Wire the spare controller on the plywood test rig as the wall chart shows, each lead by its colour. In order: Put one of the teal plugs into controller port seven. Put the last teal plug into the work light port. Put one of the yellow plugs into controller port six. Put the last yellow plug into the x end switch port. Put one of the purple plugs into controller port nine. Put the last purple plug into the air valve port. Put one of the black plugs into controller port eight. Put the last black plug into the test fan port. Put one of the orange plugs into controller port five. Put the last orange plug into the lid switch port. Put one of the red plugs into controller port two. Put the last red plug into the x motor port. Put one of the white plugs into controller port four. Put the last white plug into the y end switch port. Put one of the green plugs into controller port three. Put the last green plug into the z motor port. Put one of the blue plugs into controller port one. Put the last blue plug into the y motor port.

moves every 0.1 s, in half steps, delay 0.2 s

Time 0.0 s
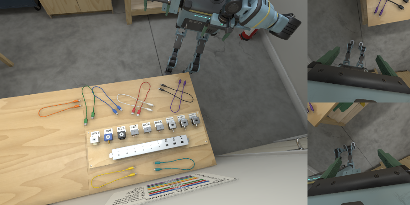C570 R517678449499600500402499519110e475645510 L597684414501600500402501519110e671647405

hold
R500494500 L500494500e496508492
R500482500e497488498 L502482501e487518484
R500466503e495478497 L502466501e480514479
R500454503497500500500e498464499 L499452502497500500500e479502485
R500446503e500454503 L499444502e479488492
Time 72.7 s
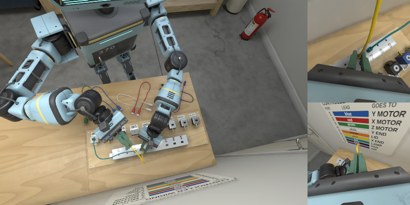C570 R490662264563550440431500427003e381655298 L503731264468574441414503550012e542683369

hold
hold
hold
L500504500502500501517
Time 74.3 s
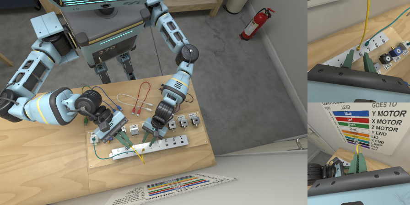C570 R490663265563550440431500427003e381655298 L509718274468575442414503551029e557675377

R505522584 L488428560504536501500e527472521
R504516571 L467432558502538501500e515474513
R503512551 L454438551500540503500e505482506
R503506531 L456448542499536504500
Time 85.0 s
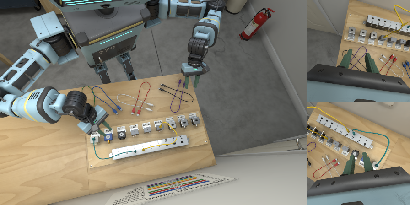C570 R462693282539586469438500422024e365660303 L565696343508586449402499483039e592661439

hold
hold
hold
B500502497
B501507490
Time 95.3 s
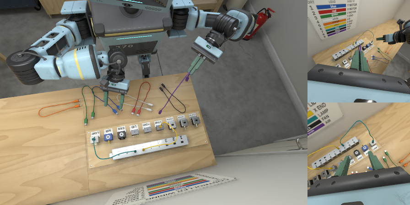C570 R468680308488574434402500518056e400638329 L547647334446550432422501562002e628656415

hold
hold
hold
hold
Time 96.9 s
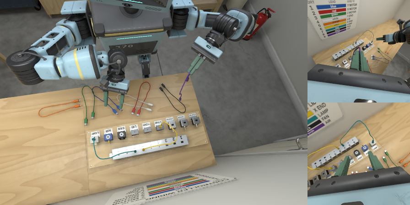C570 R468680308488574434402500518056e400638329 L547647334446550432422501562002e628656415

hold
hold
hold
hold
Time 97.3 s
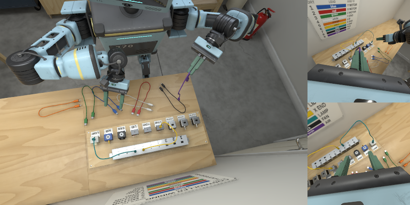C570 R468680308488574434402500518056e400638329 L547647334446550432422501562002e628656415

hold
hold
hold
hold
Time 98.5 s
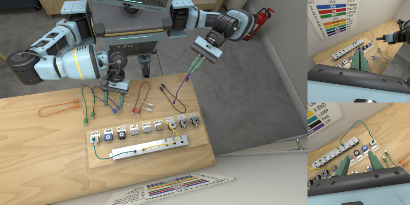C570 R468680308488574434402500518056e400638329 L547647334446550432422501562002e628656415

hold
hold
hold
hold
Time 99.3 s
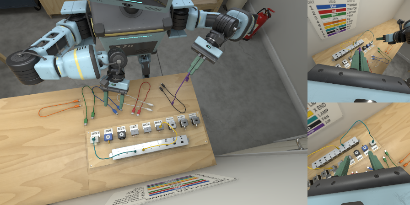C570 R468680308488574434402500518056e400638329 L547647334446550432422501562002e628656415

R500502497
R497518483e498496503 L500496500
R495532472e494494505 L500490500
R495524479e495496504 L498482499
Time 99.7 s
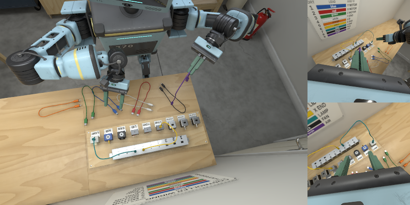C570 R468680308488574434402500518056e399638329 L547647334446550432422501562002e628656415

L497476498
L491460499
L488456496
R498500499 L480448491
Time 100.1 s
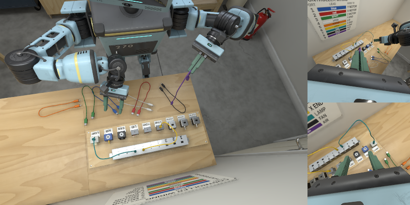C570 R468685304488574434402500518056e398637329 L546643333446550432422501562002e627654414

L471444485
L458440480e470452445
L444440475
L430446468
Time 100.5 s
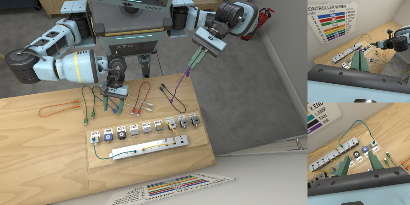C570 R467685304488574434402500518056e398637329 L542632331446550432422500562002e624648405

L417450462
L409458459e435444433
L408466457499500502500e432448440
L406472456e430456444
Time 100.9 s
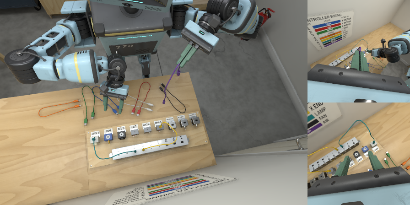C570 R468685304488574434402500518056e398637329 L527620324447551432422500562002e614636389

L406476456
L404484455
L403486457
L409490459e420470464
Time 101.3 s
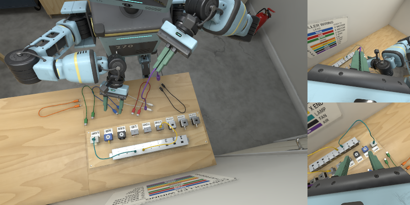C570 R467685304488574434402500518056e398637329 L507614315446550432422500562002e598626377

L420494461
L430494468
L437498471502500501500
L447496475
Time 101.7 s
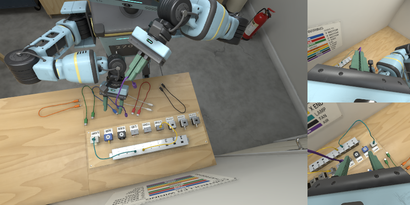C570 R467685304488574434402500518056e398637329 L487612306447550432422501562002e580620368

L454498478
L463498484
L472500488
L482500490
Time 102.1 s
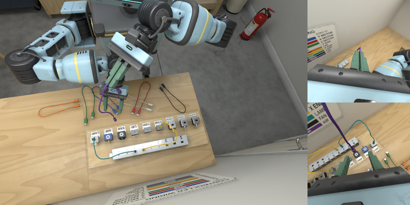C570 R467685304488574434402500518056e398637329 L475611300446551433422500562002e568619363

L490500493
hold
hold
L499500502
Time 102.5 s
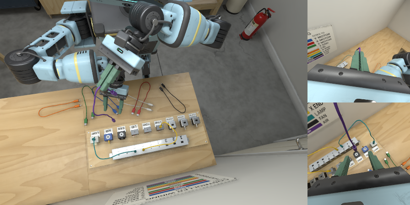C570 R467685304488574434402500518056e398637329 L471611298446551432422500562002e563618362

hold
hold
hold
hold
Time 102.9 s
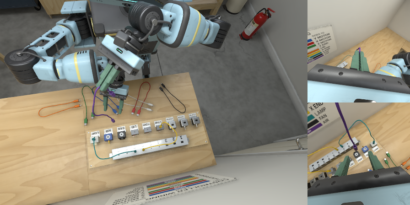C570 R467685304488574434402500518056e398637329 L470611298446551432422500562002e563618362

hold
hold
hold
R499502494500488500492
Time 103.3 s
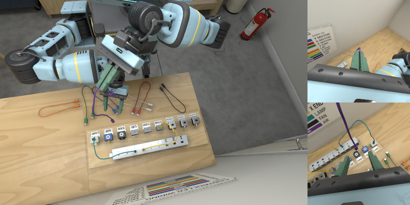C570 R467685304488574434402500518056e398637329 L470611298446551432422500562002e563618362

R498506486500476497484
R497512473498466496500
R498514462496460495500
R500514461496466495500
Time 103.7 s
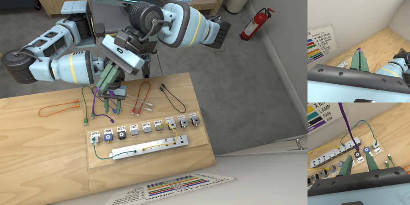C570 R467686302497574433400501506040e394639330 L470611298446551432422500562002e563618362

R504510466495476497500e468518511
R504506476497488498500e485504507
R502504487498496499460e493502503
R502502494 Le502494504
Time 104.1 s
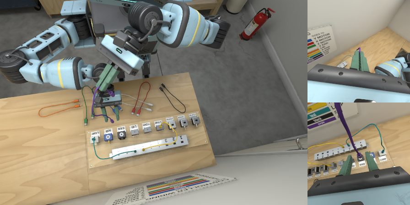C570 R468688294514572432401504484040e384645333 L470611298446551432422500562002e563618362

R500502497
hold
hold
hold
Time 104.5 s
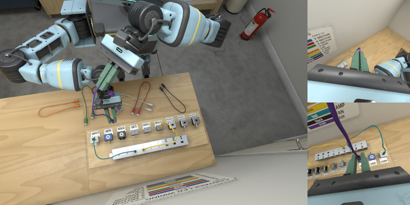C570 R468688293515572432402504483013e383645333 L470611298446551432422500562002e563617363

R501500498502498501500 L501502498
R501500488507486505500 L502516494500498500500
R504502473510472510500 L502536490500494500500
R505508455515456513500e488504506 L505562482500490500500
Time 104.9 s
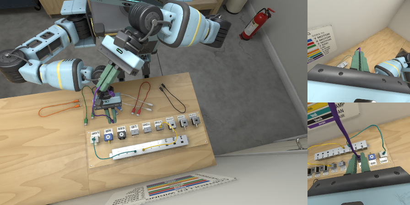C570 R468689293515573433402503481013e383645333 L470612297447551432422500562002e563618362

R508512440518446513500e493506503 L507580476500488500500
R509514435515442510500e500512497 L508588471500488500500
R508516440510440507500 L506582475500488500500
R507524444509440504500 L507584476501486498500
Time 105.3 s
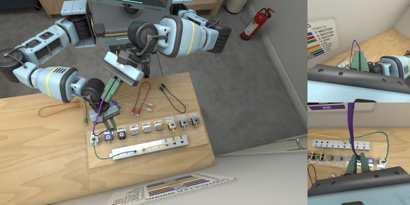C570 R469691282528581449414499450013e381646334 L472626293452550428417500556002e566622360

R508532447507440500500 L507584476500486500500e502526487
R509534448504438498500 L507584476500488500500e504526488
R509544452501436496500e536578474 L508584474500488500500e499532484
R510550458498434489500e546604473 L506576477499488502500e496532485
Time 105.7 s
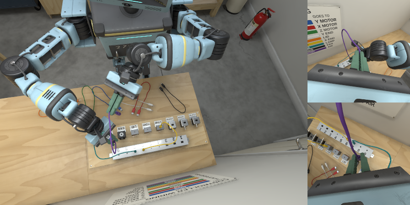C570 R471696270545585472444502417013e384652331 L473644288459550424412500548002e567628357

R505570465499434484500e555604477 L504570481500490500500
R504574473494438481500 L503546485500492500500
R504578483493450483500 L503528492
R502572490494468488500
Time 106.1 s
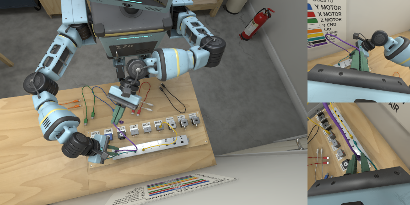C570 R473708261561580497490504401013e394671326 L474660283465550421409500541002e567635354

R502560494495484494500
R500542497497494498500
R498524499
R500510500
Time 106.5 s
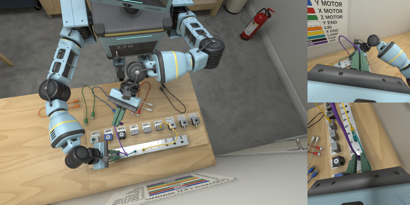C570 R473723259566574508511500401013e403681324 L475662283466550420408500540002e566637353

hold
hold
hold
hold
hold
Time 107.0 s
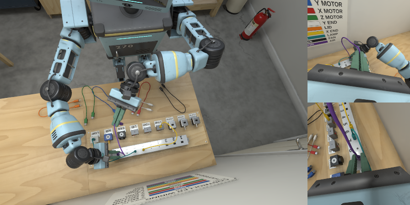C570 R473725259566574507511500401013e404683324 L475662283466550421408500540002e566637353

hold
R498502499
R498506499501500498500
R500508500
R501508498
R500508500
R500508500
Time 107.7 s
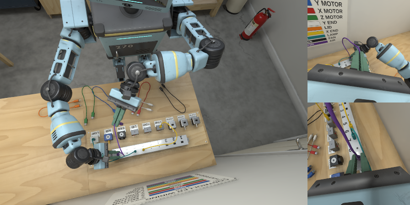C570 R473726259567574508511500401013e404683324 L475662283466550421408500540002e566637353

R498510499
R500512500
R500510500
hold
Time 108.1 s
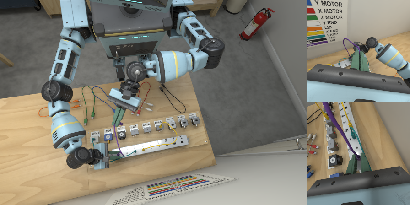C570 R473727259567574508511500401013e405684324 L475662283466550420408500540002e566637353

hold
R498512499499500502500
R500516497499500504500
R500520497
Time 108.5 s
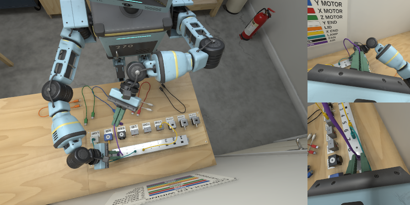C570 R473727259567574508511500401013e405684324 L475662283466550421408500540002e566637353

R500522497
R500526497
R500528497499500504500
hold
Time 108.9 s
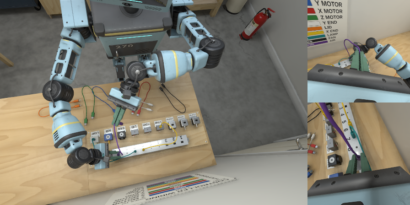C570 R473728259567574508512500401013e405684324 L475662283466550420408500540002e566637353

R497520498
R498512499499500502500
R500504497500500500500
hold
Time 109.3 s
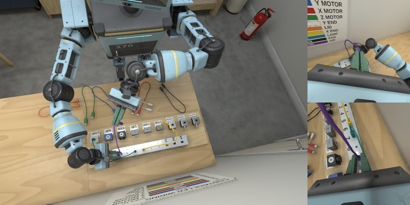C570 R473729259567574508512500401013e406685324 L475662283466550420408500540002e566637353

R500502497
hold
hold
R500502497500500500518
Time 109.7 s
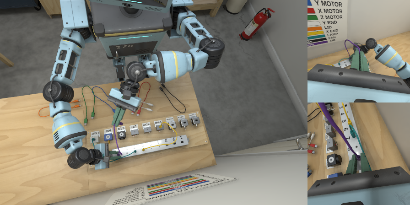C570 R473729259567574508512500401013e405685324 L475662283466550420408500540002e566637353

hold
hold
hold
R497498500
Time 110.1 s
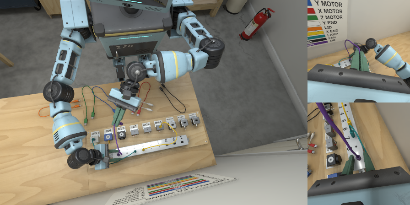C570 R473729258567574508512500401031e406685324 L475662283466550420408500540002e566637353

R488488499
R473472496
R451448493e466468503
R434428493500502500500e458458505
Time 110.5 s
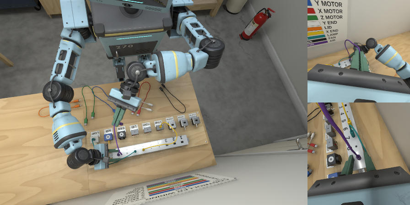C570 R472728258567574508512500401031e405685324 L475662283466550420408500540002e566637353

R427418493500504500500
R430416495500506500512
R453420518502508501500
R482416543500512503516
